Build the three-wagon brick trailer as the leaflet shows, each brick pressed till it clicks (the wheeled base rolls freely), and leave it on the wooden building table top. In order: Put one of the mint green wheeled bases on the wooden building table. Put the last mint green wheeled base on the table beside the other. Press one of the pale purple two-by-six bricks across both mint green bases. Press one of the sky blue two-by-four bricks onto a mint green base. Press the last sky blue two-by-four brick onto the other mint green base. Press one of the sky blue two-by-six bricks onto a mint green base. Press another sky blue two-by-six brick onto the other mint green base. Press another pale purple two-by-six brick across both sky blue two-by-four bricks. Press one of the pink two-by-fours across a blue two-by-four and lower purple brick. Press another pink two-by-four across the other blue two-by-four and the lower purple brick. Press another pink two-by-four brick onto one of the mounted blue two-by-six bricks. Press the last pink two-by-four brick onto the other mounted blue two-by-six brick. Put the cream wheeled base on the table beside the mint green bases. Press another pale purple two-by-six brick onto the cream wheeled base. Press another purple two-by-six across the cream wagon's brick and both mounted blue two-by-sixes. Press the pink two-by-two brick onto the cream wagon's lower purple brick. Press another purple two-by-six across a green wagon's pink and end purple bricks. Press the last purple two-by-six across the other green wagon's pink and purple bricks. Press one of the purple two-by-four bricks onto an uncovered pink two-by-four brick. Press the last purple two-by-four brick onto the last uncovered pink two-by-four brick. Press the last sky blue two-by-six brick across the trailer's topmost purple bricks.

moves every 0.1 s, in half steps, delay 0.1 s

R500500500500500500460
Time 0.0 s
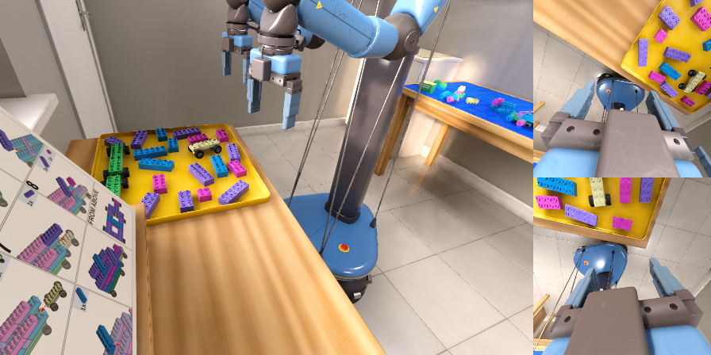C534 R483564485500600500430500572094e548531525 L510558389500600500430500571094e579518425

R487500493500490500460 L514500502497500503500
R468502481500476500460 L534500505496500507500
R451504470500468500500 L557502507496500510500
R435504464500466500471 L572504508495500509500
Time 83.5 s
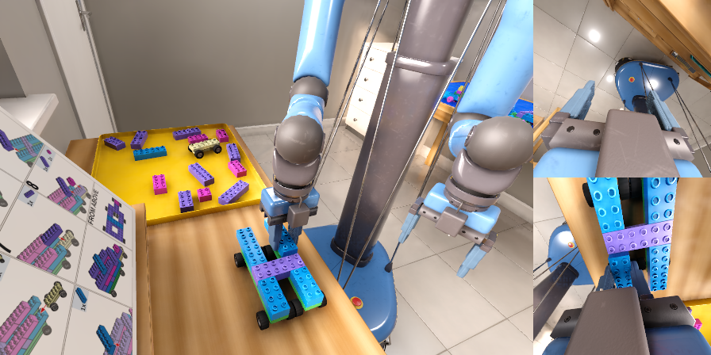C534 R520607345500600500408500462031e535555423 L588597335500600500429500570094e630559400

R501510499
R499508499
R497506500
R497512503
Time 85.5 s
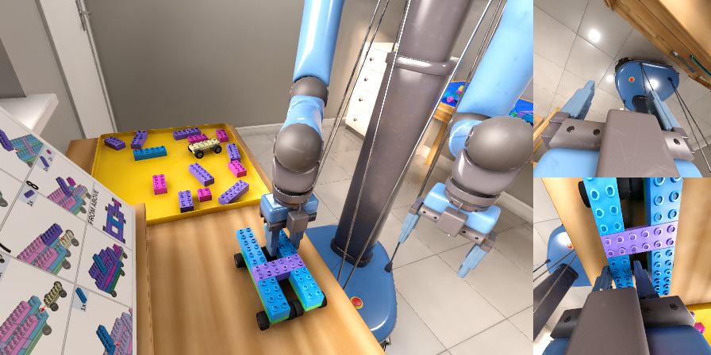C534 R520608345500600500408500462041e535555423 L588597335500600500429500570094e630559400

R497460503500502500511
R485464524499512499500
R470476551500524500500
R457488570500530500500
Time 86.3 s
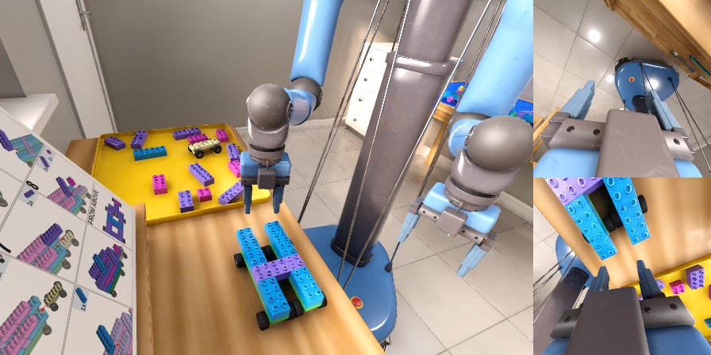C534 R505601370501600500400501501052e535560441 L588597335500600500429500570094e630559400

R450508580501538501500
R451508578500536500500
R456510574500536500500
R463512564501536501500
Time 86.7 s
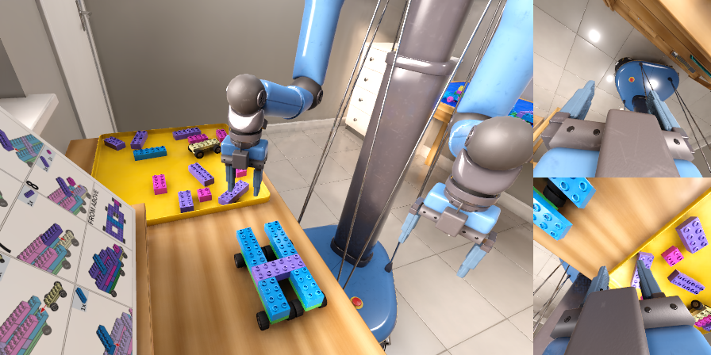C534 R495602386501600499403501526052e537561451 L588597335500600500429500570094e630559400

R468514553501534501500
R475516540501530501500
R482514527501526501500
R490510516500516500500
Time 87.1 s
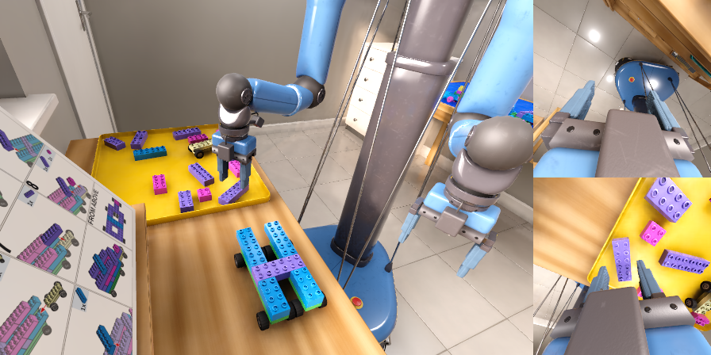C534 R489606395500600500413500549052e540561455 L588597335500600500429500570094e630559400

hold
hold
hold
hold
hold
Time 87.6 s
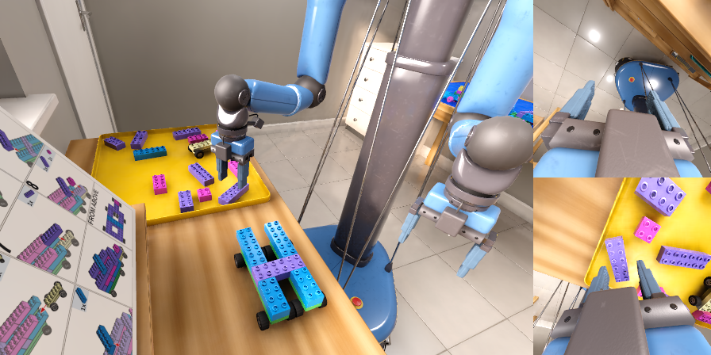C534 R489606396500600500413500550052e540562456 L588597335500600500429500570094e630559400

hold
R506512494
R508524491500502500500
R506532494
R503534497
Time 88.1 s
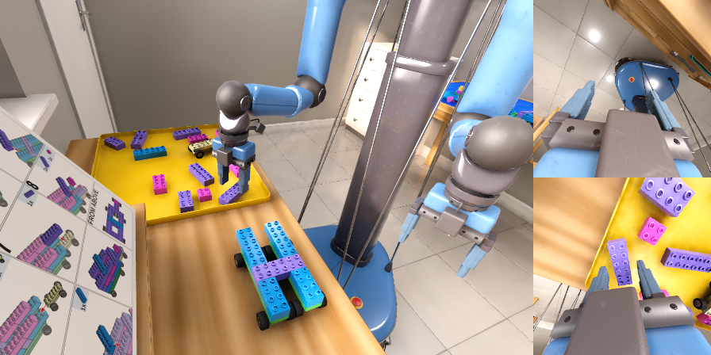C534 R490611394500600500414500551052e540562456 L588597335500600500429500570094e630559400

R503528500
R501520501
R500510500
hold
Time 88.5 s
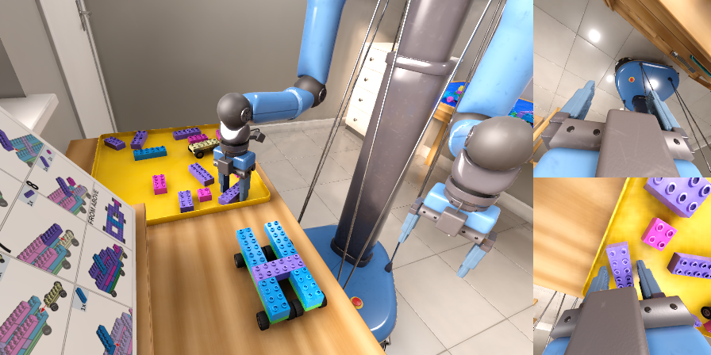C534 R491615394500600500414500551052e541562456 L588597335500600500429500570094e630559400

hold
R500500500500500500460
R500500500500500500460
R500500500500500500460
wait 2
R501498501500500500463
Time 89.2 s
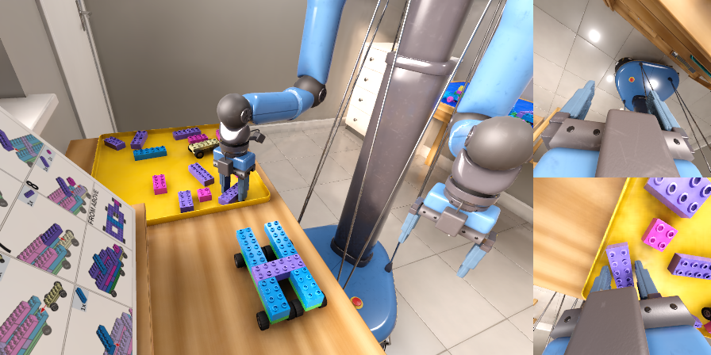C534 R491615394500600500414500551031e541562456 L588597335500600500429500570094e630559400

hold
R500500500
hold
hold
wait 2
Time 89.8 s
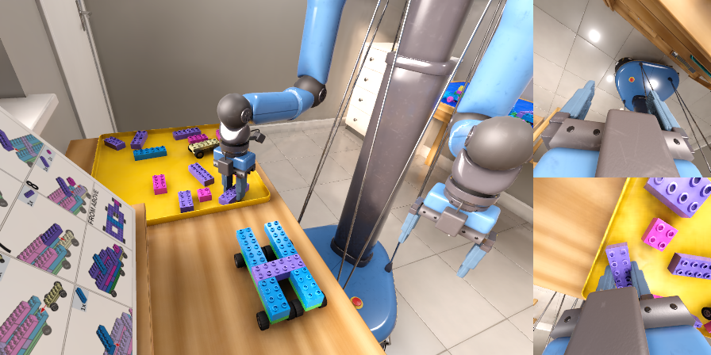C534 R491615394500600500414500551031e541562456 L588597335500600500429500570094e630559400

R500482500
R500466500
R500460500
R501460496
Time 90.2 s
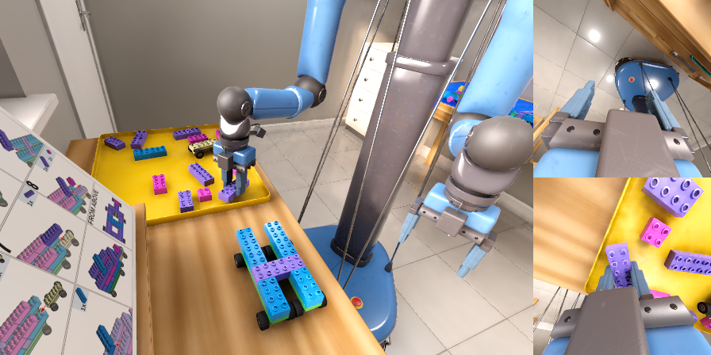C534 R491609394500600499414500551031e540562456 L588597335500600500429500570094e630559400

R511464472500502500500
R525470443500506500500
R533476423501510499500
R536478412501514499500
